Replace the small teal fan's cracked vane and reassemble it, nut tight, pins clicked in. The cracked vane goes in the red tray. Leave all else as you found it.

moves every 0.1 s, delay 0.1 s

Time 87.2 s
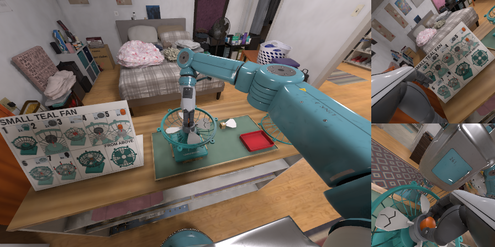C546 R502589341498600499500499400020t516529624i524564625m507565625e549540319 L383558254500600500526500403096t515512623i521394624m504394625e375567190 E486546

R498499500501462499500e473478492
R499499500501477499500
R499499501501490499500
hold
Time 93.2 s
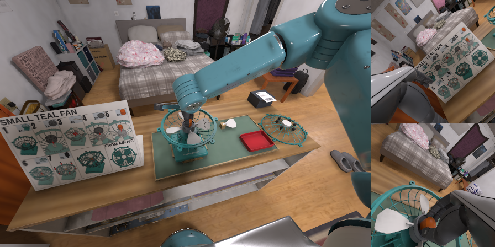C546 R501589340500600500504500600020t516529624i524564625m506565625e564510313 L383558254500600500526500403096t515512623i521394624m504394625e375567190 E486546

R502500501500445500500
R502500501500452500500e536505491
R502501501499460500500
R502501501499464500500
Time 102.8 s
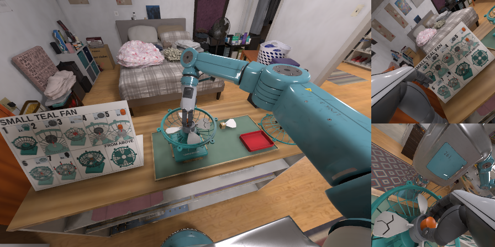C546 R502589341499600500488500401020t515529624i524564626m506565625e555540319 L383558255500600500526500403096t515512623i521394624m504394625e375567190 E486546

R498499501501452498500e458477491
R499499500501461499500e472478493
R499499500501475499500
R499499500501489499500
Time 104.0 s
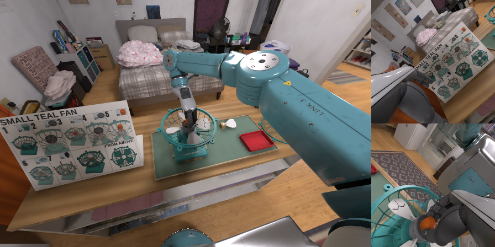C546 R501589341500600500525500403024t515527624i524566626m506567626e540533317 L383558255500600500526500403096t515512623i521394624m504394625e375567190 E486546

R501500500500556500500t500496500i499505499m500504499
R502499500500557500500i499505499m500503500e558492502
R501499500500558500500i500503499
R501500500500558501500e559485490
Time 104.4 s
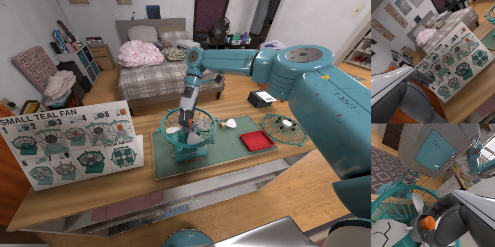C546 R502589341501600501448501415032t515524624i523571625m506570625e560531318 L383558254500600500526500403096t515512623i521394624m504394625e375567190 E486546

R501500500500558501500i500499500
R502500499500557501500e544477483 Le500499500
R501500499500553501500
R500500499500548501500e511460483
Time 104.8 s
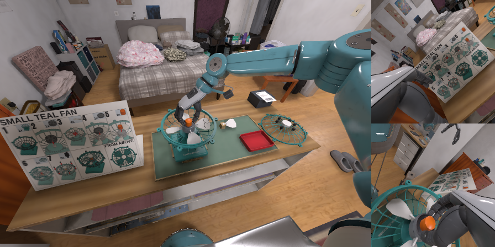C546 R502589341501600500402501481032t515523624i524571625m506571625e581523314 L383558255500600500526500403096t515512623i521394624m504394625e375567190 E486546

R500500499500540501500
R500500500500529500500
R500499500500521500500
R501500500500519500500e483474491
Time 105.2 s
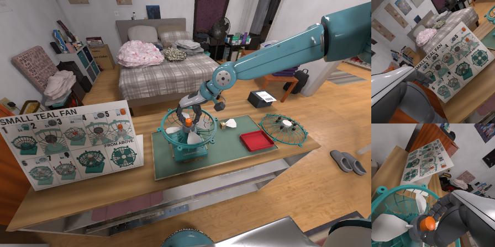C546 R502589341500600500405500532032t515523624i523570625m506571625e581506307 L383558254500600500526500403096t515512623i521394624m504394625e375567190 E486546

R501500500500519500500e491485494
R500500500500518500500e494492497
R500500500500521500500e498498499
R499500499500527499500e505510505
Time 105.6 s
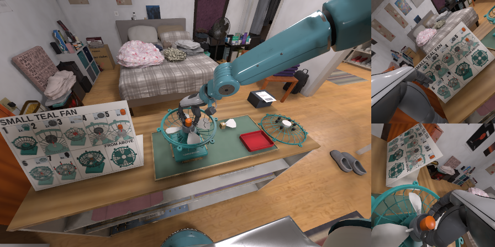C546 R502589340500600499417501556032t515523624i523570625m506571625e576499305 L383558255500600500526500403096t515512623i521394624m504394625e375567190 E486546

R499500500501532500500e509520510
R500499502501535501500e504523512
R500499501501542500500e491521514
R499500500500551500500
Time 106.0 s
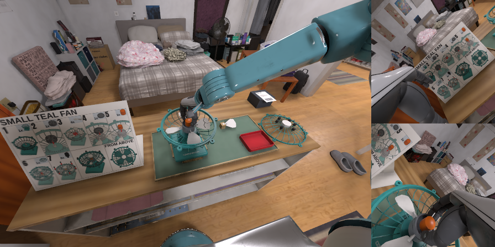C546 R502589340500600499452500588032t515523624i523570625m506571625e578505308 L383558255500600500526500403096t515512623i521394624m504394625e375567190 E486546

R498500500500556500500
R499500500501557499500e447500507
R499500499500557499500e446500503
R499501499500557499500e448502500
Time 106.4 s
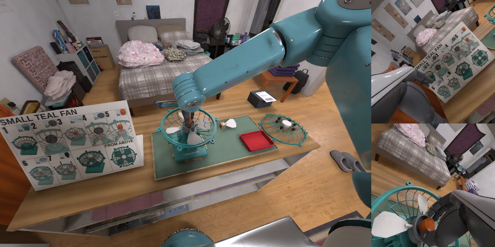C546 R502589341500600500530500596032t515523624i523570625m506571625e563508312 L383558254500600500526500403096t515512623i521394624m504394625e375567190 E486546

R499500500500557499500
R500500500500557499500e460514500
R500500500500557500500
R499500500500556500500
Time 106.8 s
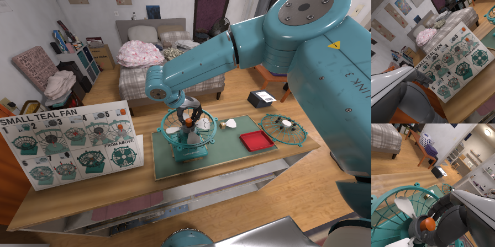C546 R501589341500600500591500542032t515523624i523570625m506571625e544511312 L383558254500600500526500403096t515512623i521394624m504394625e375567190 E486546

R499500500500548500500e478518501
R499501500500537499500
R500500500500521499500
hold
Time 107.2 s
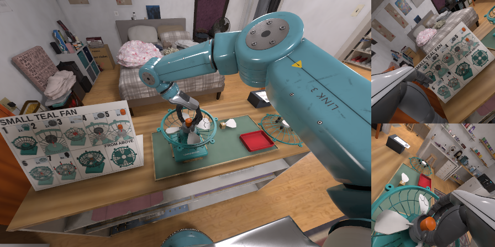C546 R501589341500600500598500480032t515523624i523570625m506571625e535519312 L383558254500600500526500403096t515512623i521394624m504394625e375567190 E486546

hold
R500500500500497500500t500501500i500499500m500497500
R500500500500493500500t500507500i500493500m500492500
R500500500500482501500t500511500i500489500m500488500
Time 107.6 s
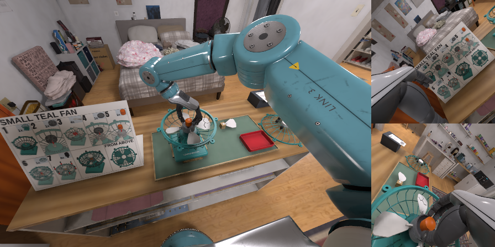C546 R501589341501600500598499480031t515524624i523570625m506569625e534520313 L383558254500600500526500403096t515512623i521394624m504394625e375567190 E486546

R501500500500471501500t500511500i500489500m500489500
R500500500500458500500t500501500i500500499m500498499
R500501500500449500500t501510496i499498498m500496496e520480498
R500501500500444500500t502518494i499495497m500493495e532485501
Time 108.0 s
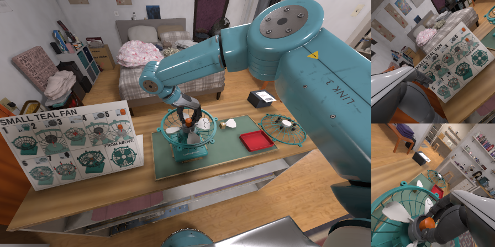C546 R501589341500600500596500528022t515527625i524565626m506564627e539515313 L383558254500600500526500403096t515512623i521394624m504394625e375567190 E486546

R501500500500443500500t502519494i499492498m500491496
R501500501500443501500i499491498m500490497
R501500501500444501500
R500500501500444500500t501519494e550497497
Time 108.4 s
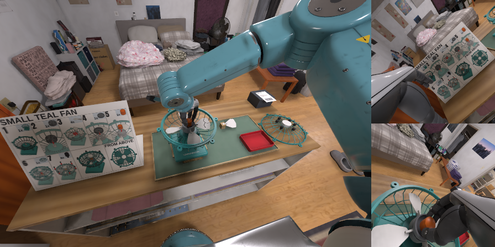C546 R501589340500600500544500590020t516529624i524564625m507564625e554510313 L383558255500600500526500403096t515512623i521394624m504394625e375567190 E486546

R500500501500444500500
R501500500499443500500e551505492
R501500500499444500500
R501500500499452501500e534506491
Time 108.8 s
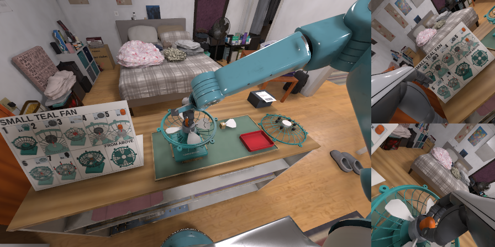C546 R502589340501600500463500593020t516529624i524564625m507564626e575510311 L383558254500600500526500403096t515512623i521394624m504394625e375567190 E486546

R501501500499460501500
R501501500499464500500
R501500500499466500500
R500500500499468500500e512522503
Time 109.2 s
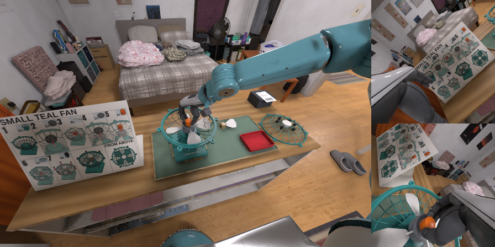C546 R502589340500600500418500557020t516529624i524564625m507564626e586512308 L383558254500600500526500403096t515512623i521394624m504394625e375567190 E486546

R500500500499469500500e512536507
R500500500499467500500e506543509
R500500500500460500500e499548510
R501500500500454501500e485546513
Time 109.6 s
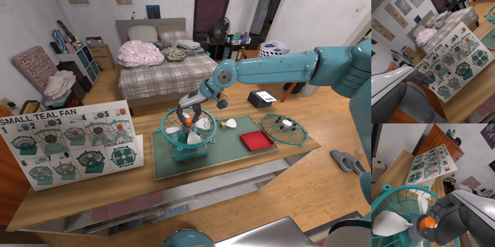C546 R502589341501600500401501513020t516529624i524564625m507564626e590525310 L383558254500600500526500403096t515512623i521394624m504394625e375567190 E486546

R501500500500449500500
R500500500500445500500
R500500500500443500500t500518494m499490496
R500500500500442500500e440501512
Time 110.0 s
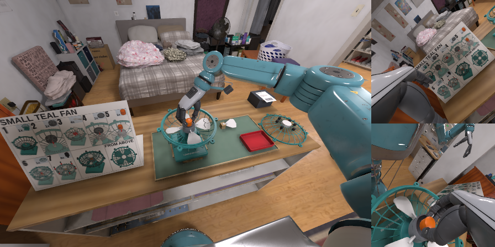C546 R502589341500600500419500442020t516529624i524565625m507564626e579539316 L383558254500600500526500403096t515512623i521394624m504394625e375567190 E486546

R500500501501442500500
R500499501501443500500e438493502
R500500500501445499500
R500500500501447499500e451487494
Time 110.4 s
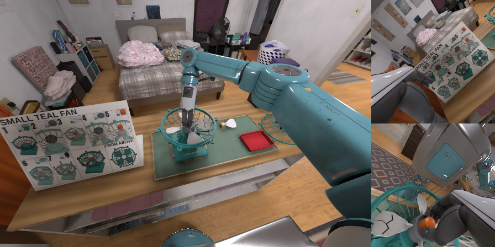C546 R502589341498600499488499401020t515529624i524565625m506564626e555540319 L383558255500600500526500403096t515512623i521394624m504394625e375567190 E486546

R500500500501452499500e461481493
R500499501502460499500e473478493
R500498501502474499500
R500497501
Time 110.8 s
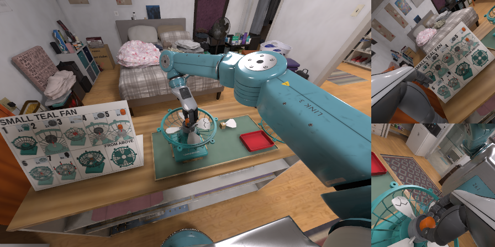C546 R501589341499600499550499413020t515529624i524564625m506564626e538533316 L383558254500600500526500403096t515512623i521394624m504394625e375567190 E486546

R501497501501497499500e497494499
hold
hold
hold
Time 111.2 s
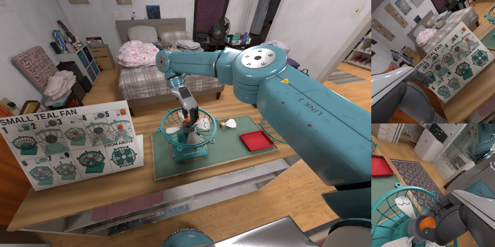C546 R501588341500600500555500416020t515529624i524564625m506564626e537531315 L383558255500600500526500403096t515512623i521394624m504394625e375567190 E486546

R500499501
R500491500e499492499
R500483500500501500500e497484497
R502481501500503500500e499484497
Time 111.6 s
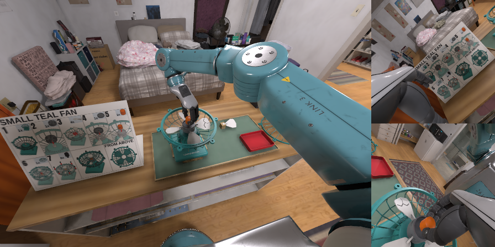C546 R501585341500600500554500416020t515529624i524564625m506564626e536529315 L383558254500600500526500403096t515512623i521394624m504394625e375567190 E486546

R504484502500507500500e503488498
R509491504500515500500e511493501
R514497505500523500500e522501506
R520501507500533500500
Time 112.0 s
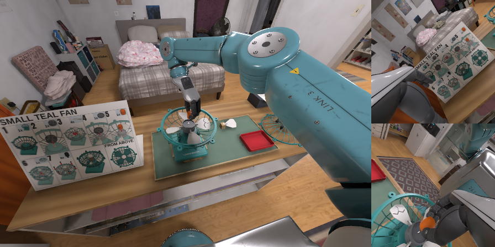C546 R504580342500600500540500409020t515529624i524564625m506564626e538524315 L383558254500600500526500403096t515512623i521394624m504394625e375567190 E486546

R525503509500541500500
R528502510500546500500
R529502510500548500500
R529502510500549500500
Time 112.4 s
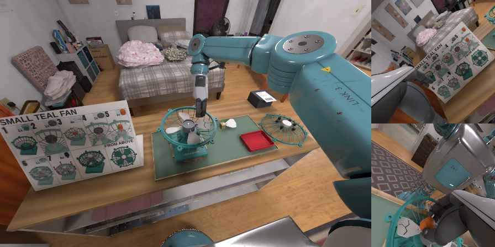C546 R514581346500600500481501402020t515529624i524564625m506564626e556525318 L383558254500600500526500403096t515512623i521394624m504394625e375567190 E486546

R529502510500550500500e565505489
R529502510500550500500e564504483
R530502510500550500500e560499477
R529502510500549501500e555497473
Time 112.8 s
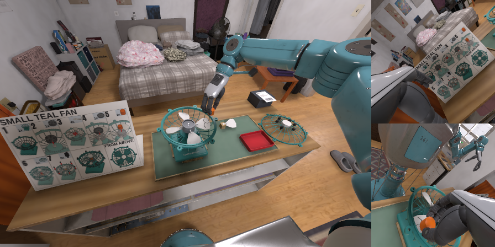C546 R527582350501600501421501439020t515529624i524564625m506564626e582526314 L383558254500600500526500403096t515512623i521394624m504394625e375567190 E486546

R529502510500549501500e550496471
R528503510499549500500e542498470
R527502510500547500500e536497470
R523503508500540500500e528500475
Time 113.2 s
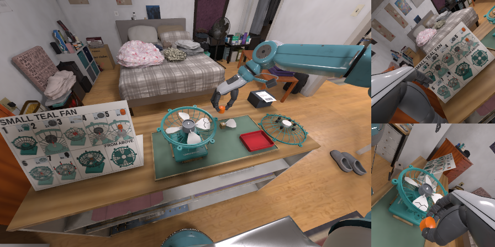C546 R539583355501600500400501506020t515529624i524564625m506564626e603525302 L383558254500600500526500403096t515512623i521394624m504394625e375567190 E486546

R519506506500532501500e520505482
R513517505500523500500e514511489
R508529503500515500500
R504543501500507500500
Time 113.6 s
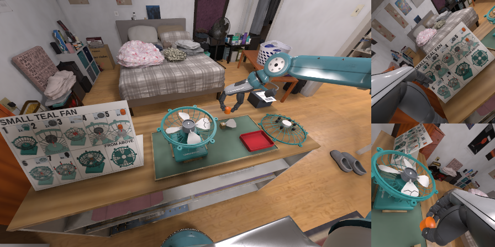C546 R546588357500600500412500547020t515529624i524564625m506564626e613527294 L383558254500600500526500403096t515512623i521394624m504394625e375567190 E486546

R502554501
R500560500
R500560500
R500553500
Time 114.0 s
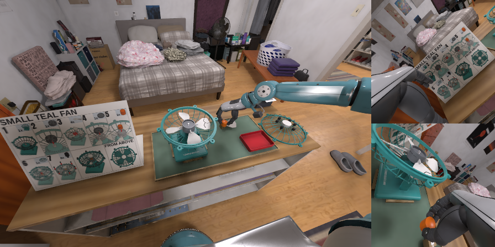C546 R546610357500600500413500550020t515529624i524564625m506564626e612534297 L383558254500600500526500403096t515512623i521394624m504394625e375567190 E486546

R500544500
R500531500
R500521500
R500510500
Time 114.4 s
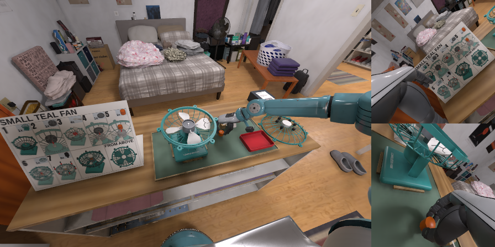C546 R546627357500600500413500550020t515529624i524564625m506564626e608543300 L383558254500600500526500403096t515512623i521394624m504394625e375567190 E486546

hold
hold
hold
Rt500509498i499495499m500495498
Rt500499500i500499500m500499500
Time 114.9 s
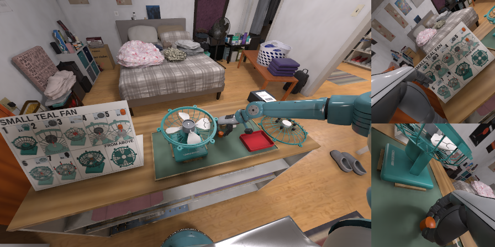C546 R546629358500600500413500550020t515529624i524564625m506564626e608544301 L383558254500600500526500403096t515512623i521394624m504394625e375567190 E486546

Ri500501500m500501500
Rt500499500i500502500m500502500
Rt500499500i500503500m500503500
Rt500498500i500503500m500503500
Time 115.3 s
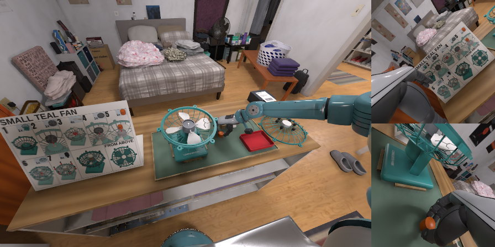C546 R546629358500600500413500550024t515527624i524566626m506566626e608544301 L383558254500600500526500403096t515512623i521394624m504394625e375567190 E486546

Rt500492500i500508500m500509500
Rt500487500i500513500m500513499
Rt500483500i500516500m500517499
Rt500486500i500513500m500513500
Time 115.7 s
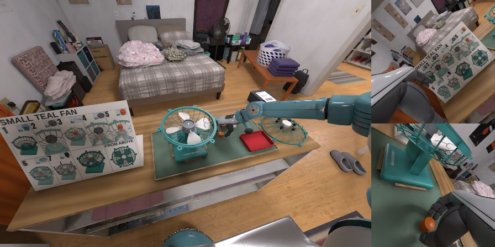C546 R546629358500600500413500550044t515518624i524577626m506577625e608544301 L383558254500600500526500403096t515512623i521394624m504394625e375567190 E486546

Rt500492500m500508500
hold
hold
hold
R500495500
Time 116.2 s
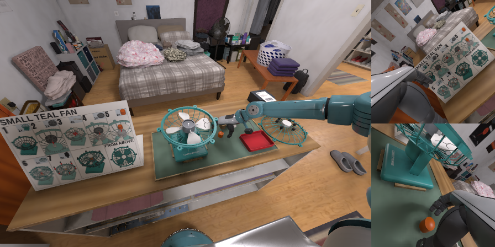C546 R546629358500600500413500550065t515507624i524587626m506587625e608544301 L383558254500600500526500403096t515512623i521394624m504394625e375567190 E486546

R500486500
R500473500
R500460500
R500449500e509478491
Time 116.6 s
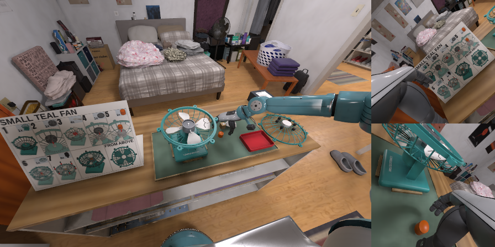C546 R546621357500600500413500550065t515507624i524587626m506587625e609542299 L383558254500600500526500403096t515512623i521394624m504394625e375567190 E486546

R500442500
R500442500
R499446500
R496455499
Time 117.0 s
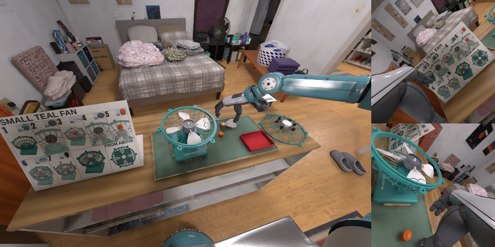C546 R546597358500600500413500550065t515507624i524587626m506587625e613533295 L383558254500600500526500403096t515512623i521394624m504394625e375567190 E486546

R490466496
R482478493e494487502
R473487491
R462494487
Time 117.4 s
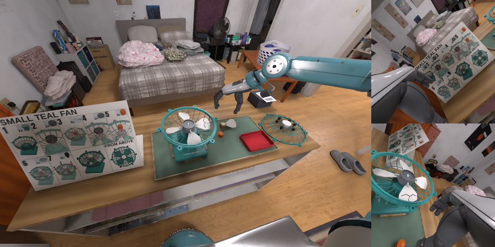C546 R541584356500600500413500550065t515507624i524587626m506587625e613529294 L383558255500600500526500403096t515512623i521394624m504394625e375567190 E486546

R453499483
R446500481e474485519
R443500480500499500500e467481521
R447500481
